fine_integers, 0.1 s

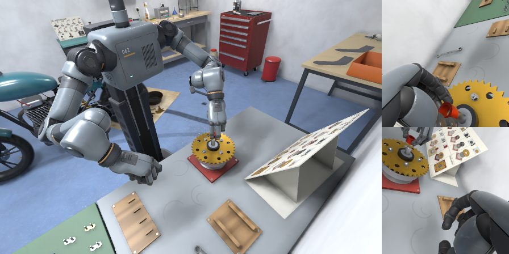R 521 -351 191, 0 0 -100, 77 64 0, 7, tips 17 30 108, 25 63 109, 6 44 74, -13 40 67. L 565 -40 170, 1 -2 -100, -68 73 -3, 18, tips 17 -28 123, 25 -63 125, 6 -63 124, -14 -43 56. Base. Camera 851 -485 668, -51 56 -66, 77 63 -6
52104,-35112,19075,-13367,-28410,38,676,1731,3000,10782,2538,6258,10872,560,4394,7444,-1308,4003,6679,56453,-4050,17005,-11550,29151,-387,1824,1714,-2836,12323,2500,-6337,12450,560,-6283,12426,-1358,-4303,5639,0,0,0

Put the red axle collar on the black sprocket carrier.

52099,-35122,19068,-13367,-28409,34,683,1726,3012,10781,2492,6268,10867,560,4399,7415,-1310,4003,6690,56526,-4119,16735,-11482,29138,-385,338,1919,-4395,11852,2405,-5498,12222,560,-5538,12149,-1349,-4313,5642,-1,1,4
